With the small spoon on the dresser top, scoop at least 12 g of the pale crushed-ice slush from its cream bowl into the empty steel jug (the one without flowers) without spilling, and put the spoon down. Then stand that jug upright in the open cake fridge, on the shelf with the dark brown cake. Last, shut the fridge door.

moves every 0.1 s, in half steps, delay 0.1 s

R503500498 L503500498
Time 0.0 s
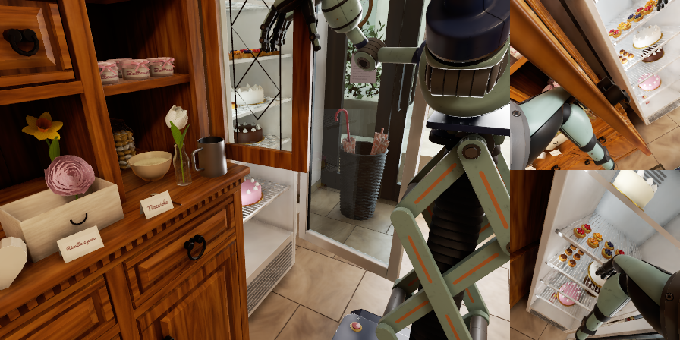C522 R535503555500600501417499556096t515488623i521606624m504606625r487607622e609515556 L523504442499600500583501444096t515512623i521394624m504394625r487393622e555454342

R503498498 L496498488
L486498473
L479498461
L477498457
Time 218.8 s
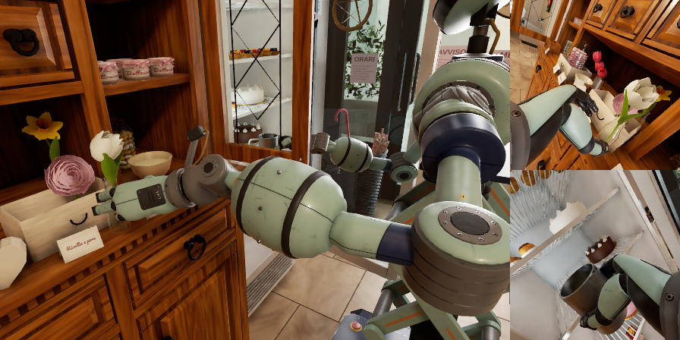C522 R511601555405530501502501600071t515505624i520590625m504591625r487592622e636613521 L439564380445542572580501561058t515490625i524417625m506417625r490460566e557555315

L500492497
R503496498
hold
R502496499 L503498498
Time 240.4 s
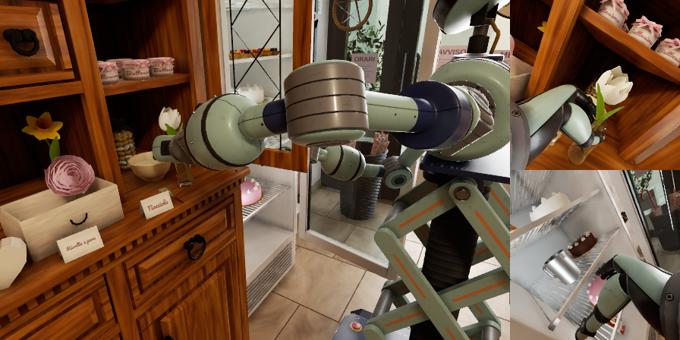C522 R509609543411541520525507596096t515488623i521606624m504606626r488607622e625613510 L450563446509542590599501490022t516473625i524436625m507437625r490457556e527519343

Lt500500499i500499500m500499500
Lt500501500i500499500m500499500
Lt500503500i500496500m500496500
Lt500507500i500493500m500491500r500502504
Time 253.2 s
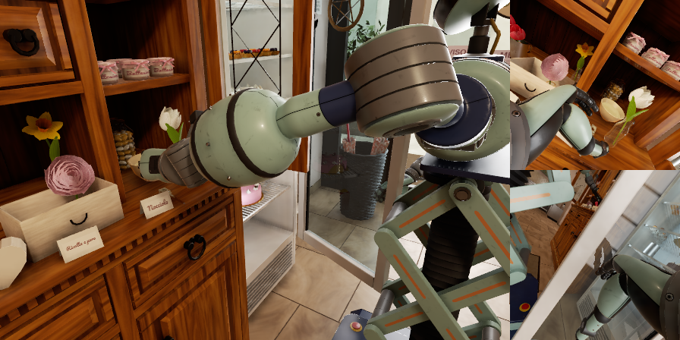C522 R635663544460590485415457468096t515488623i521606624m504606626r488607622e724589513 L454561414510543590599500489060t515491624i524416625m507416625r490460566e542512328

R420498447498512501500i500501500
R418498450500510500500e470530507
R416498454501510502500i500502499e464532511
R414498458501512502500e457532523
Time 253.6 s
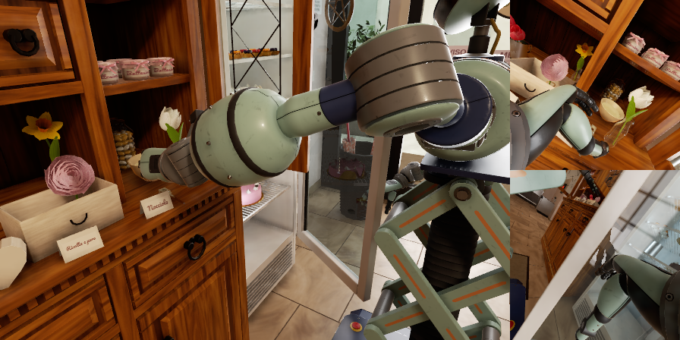C522 R617663533459590488413457476096t515488623i521605625m504606626r488607622e721594510 L454561414510543590599500489060t515491624i524416625m507416625r490460566e542511328

R414498463500510500500e452532532
R411498468500510500500
R410498473501510502500i500503499
R409498476501512502500m501502499e428550512
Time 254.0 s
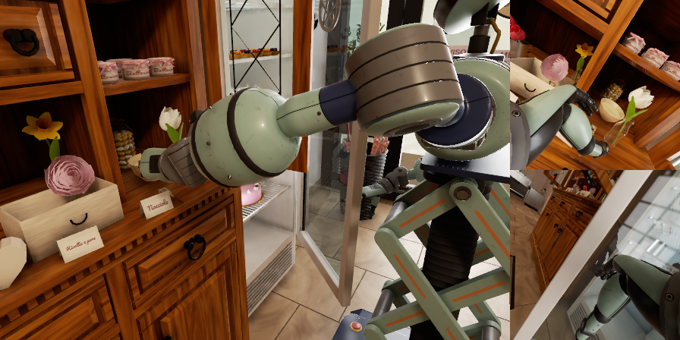C522 R597663526458590492411457483096t515488623i521603625m504605626r488607622e713599515 L454561414510543590599500489060t515491624i524416625m507416625r490460566e542511328

R409498479500512500500e419564479
R408498485500510500500
R406498489500510500500
R405498494500512500500m500501500
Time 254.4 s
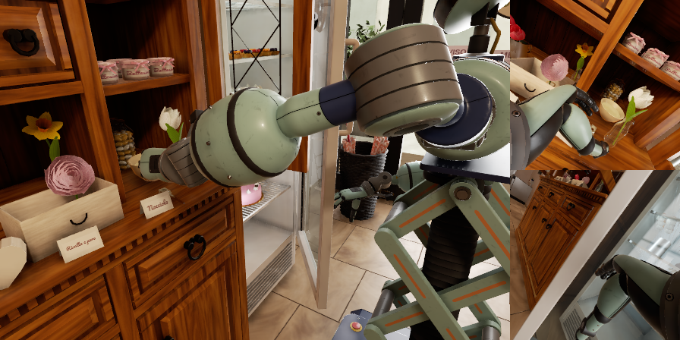C522 R576663522457590495410457490096t515488623i521604625m504606625r488606622e699611511 L454561414510543590599500489060t515491624i524416625m507416625r490460566e542511328

R406498499500512500500
R411498502500510500500e394536475
R417498505500510500500e400524488
R424498507501510502500m500499500
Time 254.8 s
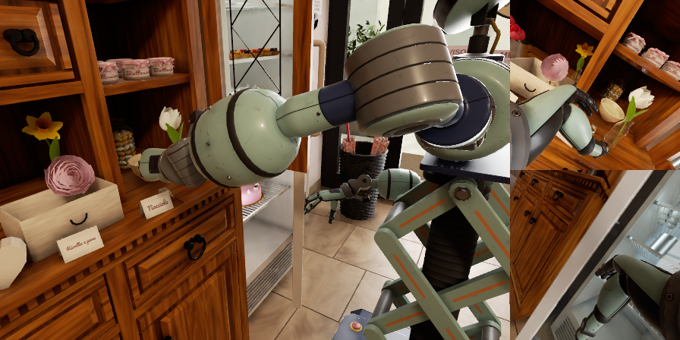C522 R555663523457590498410457498096t515488623i521604625m504607625r488607622e679621501 L454561414510543590599500489060t515491624i524416625m507416625r490460566e542511328

R429498511501508502500
R435498512500508500500
R438498513502508499500
R443498513502508499500e423496506
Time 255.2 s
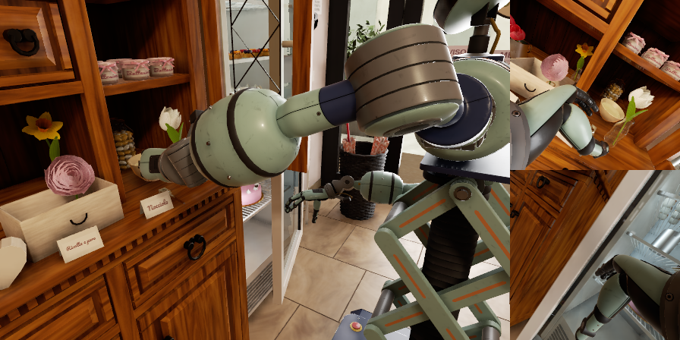C522 R539663525457590501410457504096t515488623i521604625m504606625r488606622e662624497 L454561414510543590599500489060t515491624i524416625m507416625r490460566e542511328

R450496513500506500500e432494514
R453496514501506502500
R454498515501506502500
R460498513500506500500
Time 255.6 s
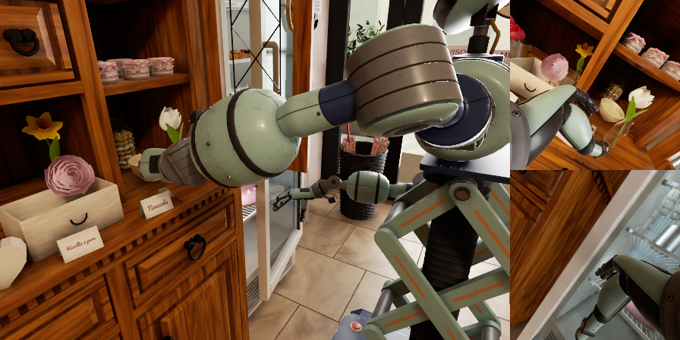C522 R528663529457590504410456508096t515488623i521604625m504606625r488606622e649623497 L454561414510543590599500489060t515491624i524416625m507416625r490460566e542511328

R466498514
R471498511500504500500
R474496511
R475496510500504500500e456484521
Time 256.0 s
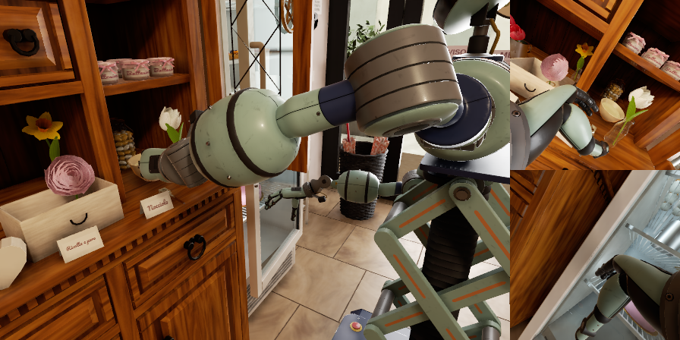C522 R520664532457590505411457511096t515488623i521604625m504606625r488607622e640622497 L454561414510543590599500489060t515491624i524416625m507416625r490460566e542511328

R477496512e461484528
R481496508501502502500e467484526
R489498505501502502500e472488520
R496498501500502500500e478490513
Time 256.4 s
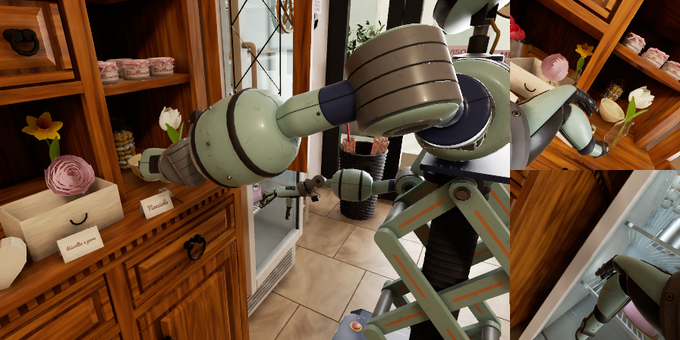C522 R515663535457590506411456513096t515488623i521604625m504606625r488607622e635620500 L454561414510543590599500489060t515491624i524416625m507416625r490460566e542511328

hold
hold
R503496498
hold
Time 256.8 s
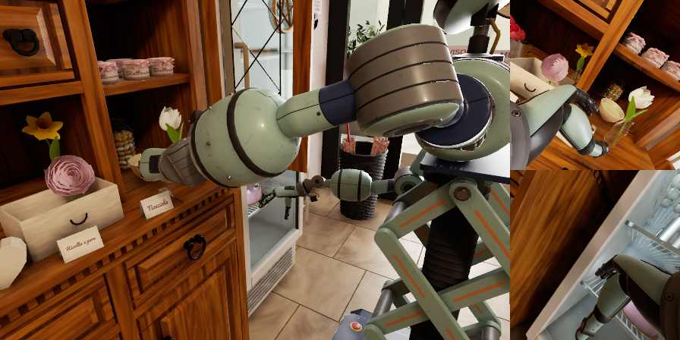C522 R514663535457590506411457514096t515488623i521604625m504606625r488607622e634619500 L454561414510543590599500489060t515491624i524416625m507416625r490460566e542511328

hold
hold
hold
hold
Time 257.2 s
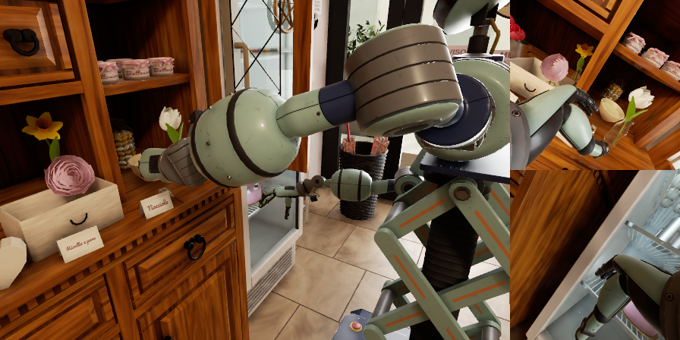C522 R514663535457590506411457514096t515488623i521604625m504606625r488607622e634619500 L454561414510543590599500489060t515491624i524416625m507416625r490460566e542511328

hold
hold
hold
hold
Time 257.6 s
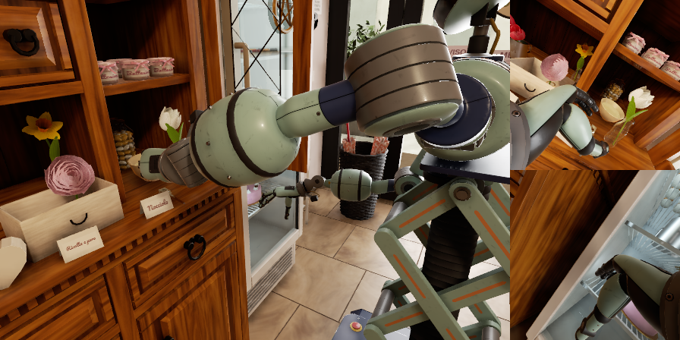C522 R514663535457590506411457514096t515488623i521604625m504606625r488607622e634619500 L454561414510543590599500489060t515491624i524416625m507416625r490460566e542511328

hold
hold
hold
hold
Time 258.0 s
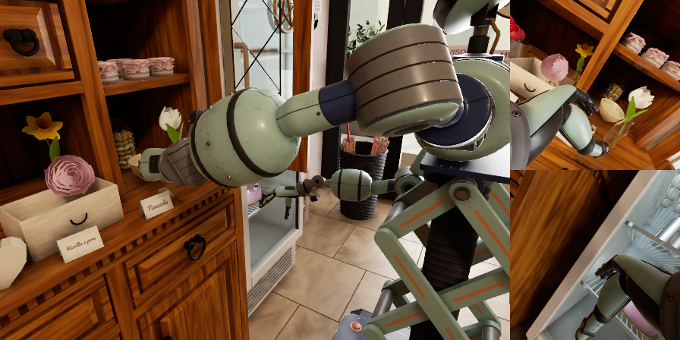C522 R514663535457590506411457514096t515488623i521604625m504606625r488607622e634619500 L454561414510543590599500489060t515491624i524416625m507416625r490460566e542511328

hold
hold
hold
hold
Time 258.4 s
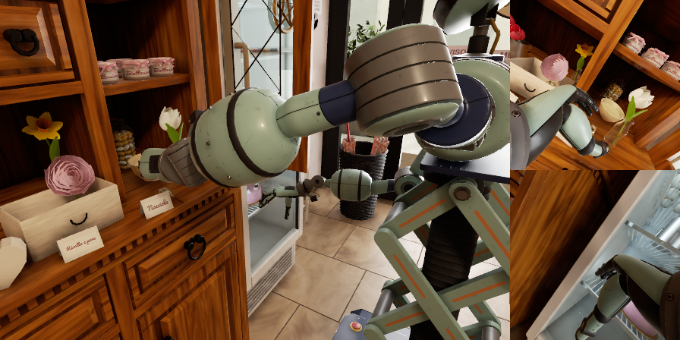C522 R514663535457590506411457514096t515488623i521604625m504606625r488607622e634619500 L454561414510543590599500489060t515491624i524416625m507416625r490460566e542511328

hold
hold
hold
hold
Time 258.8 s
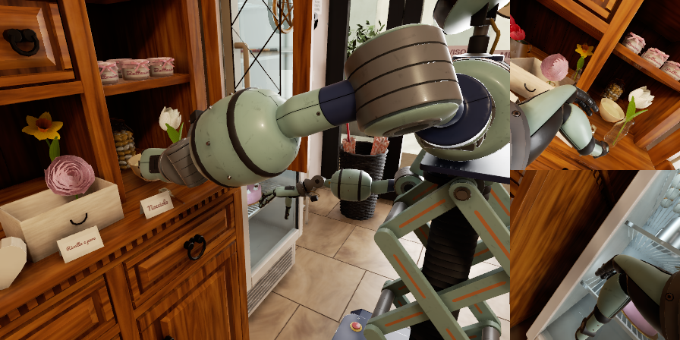C522 R514663535457590506411457514096t515488623i521604625m504606625r488607622e634619500 L454561414510543590599500489060t515491624i524416625m507416625r490460566e542511328

hold
hold
hold
hold
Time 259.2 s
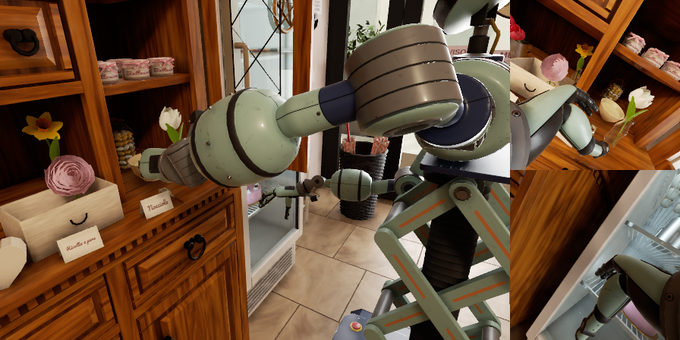C522 R514663535457590506411457514096t515488623i521604625m504606625r488607622e634619500 L454561414510543590599500489060t515491624i524416625m507416625r490460566e542511328

hold
hold
hold
hold
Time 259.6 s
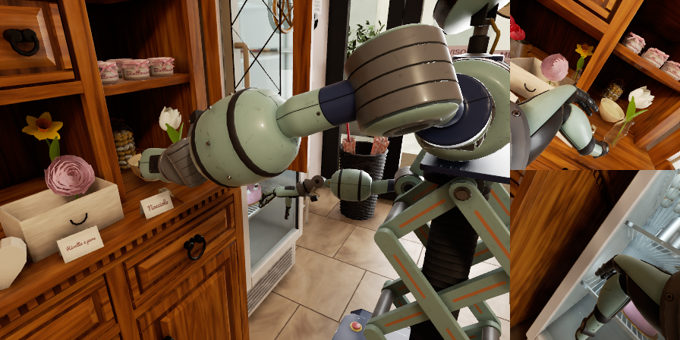C522 R514663535457590506411457514096t515488623i521604625m504606625r488607622e634619500 L454561414510543590599500489060t515491624i524416625m507416625r490460566e542511328

hold
hold
hold
R512498496
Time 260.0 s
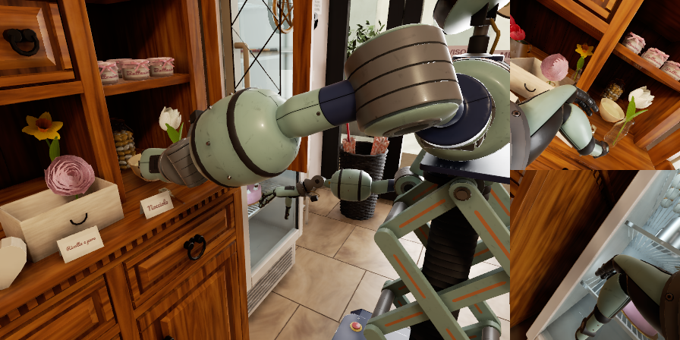C522 R514663535457590506411457514096t515488623i521604625m504606625r488607622e634619500 L454561414510543590599500489060t515491624i524416625m507416625r490460566e542511328

R524498495
R544498493
R559496490
R570496487e553510499
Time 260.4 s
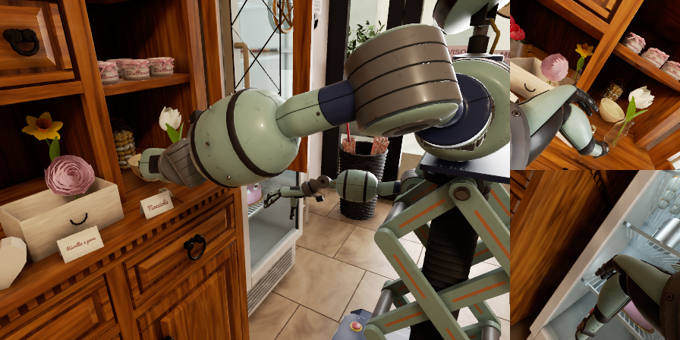C522 R521664534457590506411457514096t515488623i521604625m504606625r488607622e639621498 L454561414510543590599500489060t515491624i524416625m507416625r490460566e542511328

R575498488
R573500489
R565498491
R547498494
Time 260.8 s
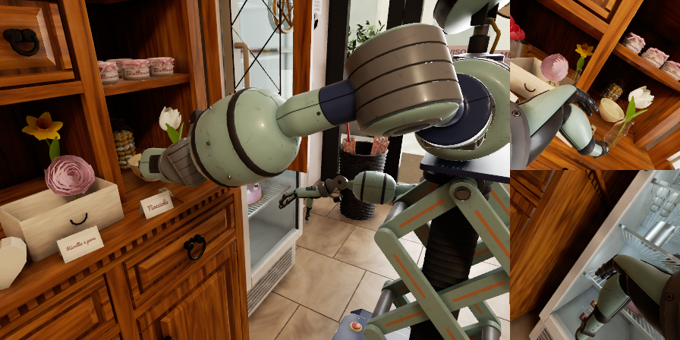C522 R537663532457590506411456514096t515488623i521604625m504606625r488607622e654624495 L454561414510543590599500489060t515491624i524416625m507416625r490460566e542511328

R531498495
R515498497
hold
hold
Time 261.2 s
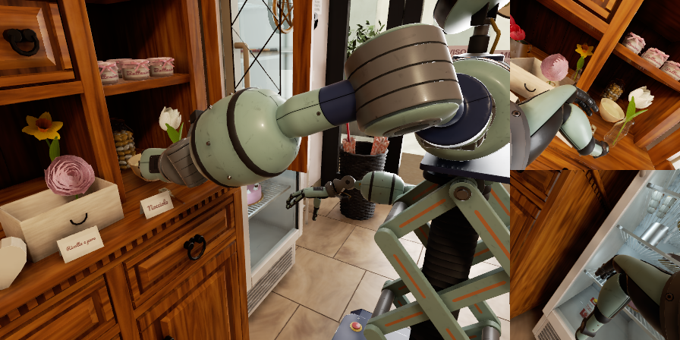C522 R542663531457590506411456514096t515488623i521604625m504606625r488607622e661624494 L454561414510543590599500489060t515491624i524416625m507416625r490460566e542511328

hold
hold
hold
hold
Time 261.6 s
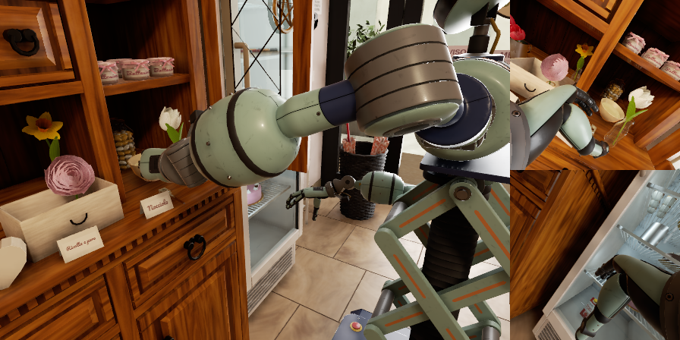C522 R542663531457590506411457514096t515488623i521604625m504606625r488607622e661624494 L454561414510543590599500489060t515491624i524416625m507416625r490460566e542511328

hold
hold
hold
hold
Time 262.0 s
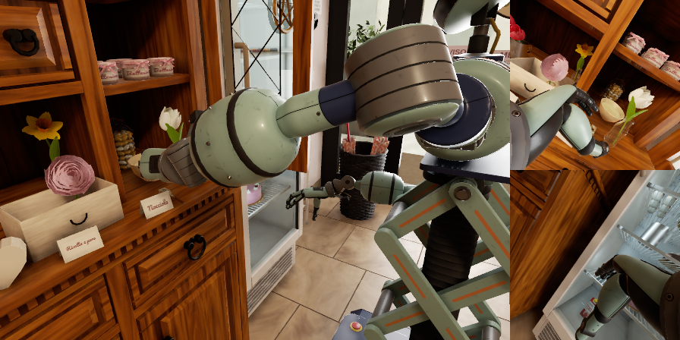C522 R542663531457590506411457514096t515488623i521604625m504606625r488607622e661624494 L454561414510543590599500489060t515491624i524416625m507416625r490460566e542511328

hold
hold
hold
hold
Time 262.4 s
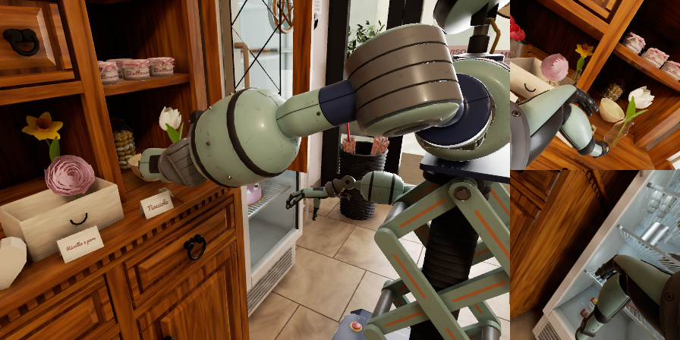C522 R542663531457590506411457514096t515488623i521604625m504606625r488607622e661624494 L454561414510543590599500489060t515491624i524416625m507416625r490460566e542511328

hold
hold
hold
hold
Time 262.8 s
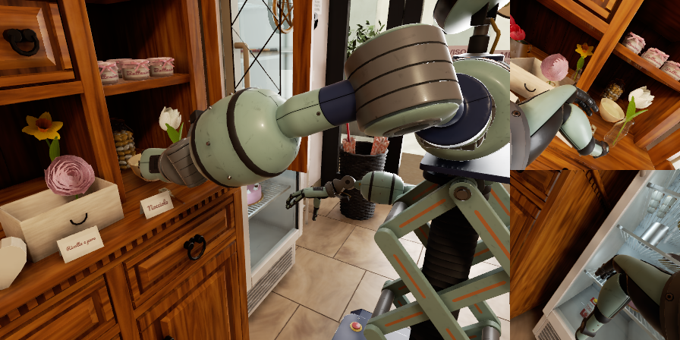C522 R542663531457590506411457514096t515488623i521604625m504606625r488607622e661624494 L454561414510543590599500489060t515491624i524416625m507416625r490460566e542511328

hold
hold
hold
hold
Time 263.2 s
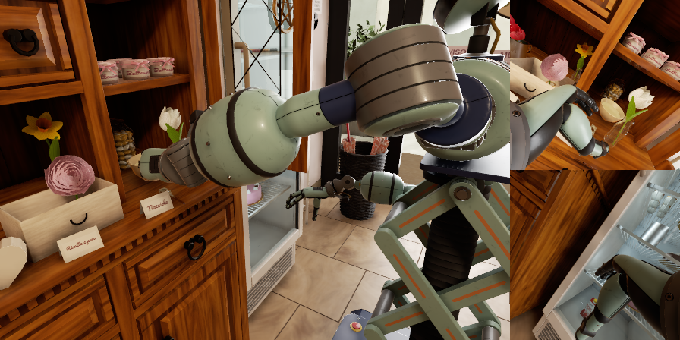C522 R542663531457590506411457514096t515488623i521604625m504606625r488607622e661624494 L454561414510543590599500489060t515491624i524416625m507416625r490460566e542511328

done
